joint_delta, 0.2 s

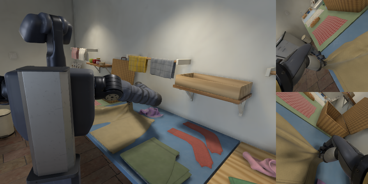R joints 42 62 -38 78 78 -51 -15, 619 -446 83, 11 3 -99, 95 30 11, 2, tips 15 35 125, 21 52 126, 3 51 126, -13 47 122, -28 49 109. L joints 65 6 -74 99 26 -110 89, 520 -42 119, 3 1 -100, -96 -27 -3, 0, tips 17 -34 124, 22 -49 125, 6 -49 125, -13 -47 122, -28 -49 109. Torso joints 668. Base. Camera -646 -141 556, 92 -28 -27, -28 -96 5

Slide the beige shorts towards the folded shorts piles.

R470539516539522522511498t504536483i498477489m502489494r500500500l500500500 L557498462548560484545500t502465483i497521490m499509495r500500500l500500500 B500500500
